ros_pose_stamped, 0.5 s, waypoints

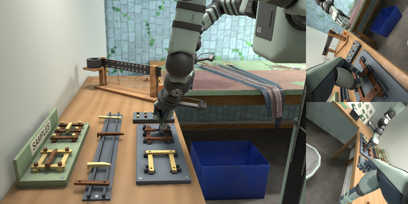R 328 -208 68, -1 0 -100, 36 93 -1, 81, tips 13 -10 103, 18 89 104, 3 90 105, -11 90 102. L 436 86 36, 21 3 -98, -14 99 -1, 2, tips 12 -28 105, 13 -48 106, 5 -37 58, -8 -34 52. Base. Camera 440 859 399, 3 -94 -34, -100 -3 1
right_pose: {position: {x: 0.3280, y: -0.2080, z: 0.0677}, orientation: {x: -0.181, y: -0.983, z: 0.002, w: 0.006}}
right_gripper: {position: 0.0806}
right_thumb: {thumb_x: 0.0125, thumb_y: -0.0104, thumb_z: 0.1033}
right_index: {index_x: 0.0177, index_y: 0.0890, index_z: 0.1043}
right_middle: {middle_x: 0.0033, middle_y: 0.0896, middle_z: 0.1053}
right_ring: {ring_x: -0.0105, ring_y: 0.0899, ring_z: 0.1022}
left_pose: {position: {x: 0.4357, y: 0.0858, z: 0.0357}, orientation: {x: -0.071, y: 0.992, z: 0.005, w: 0.109}}
left_gripper: {position: 0.0021}
left_thumb: {thumb_x: 0.0120, thumb_y: -0.0277, thumb_z: 0.1047}
left_index: {index_x: 0.0132, index_y: -0.0481, index_z: 0.1063}
left_middle: {middle_x: 0.0053, middle_y: -0.0366, middle_z: 0.0583}
left_ring: {ring_x: -0.0085, ring_y: -0.0340, ring_z: 0.0517}
base: {forward: 0.0000, left: 0.0000, turn_left: 0.000}

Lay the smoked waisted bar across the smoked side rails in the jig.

right_pose: {position: {x: 0.3279, y: -0.2082, z: 0.0677}, orientation: {x: -0.181, y: -0.983, z: 0.002, w: 0.006}}
left_pose: {position: {x: 0.4364, y: 0.0838, z: 0.0322}, orientation: {x: -0.097, y: 0.988, z: 0.009, w: 0.116}}
left_gripper: {position: 0.0000}
left_thumb: {thumb_x: 0.0124, thumb_y: -0.0339, thumb_z: 0.1031}
left_index: {index_x: 0.0142, index_y: -0.0413, index_z: 0.1043}
left_middle: {middle_x: 0.0052, middle_y: -0.0366, middle_z: 0.0586}
left_ring: {ring_x: -0.0085, ring_y: -0.0341, ring_z: 0.0516}
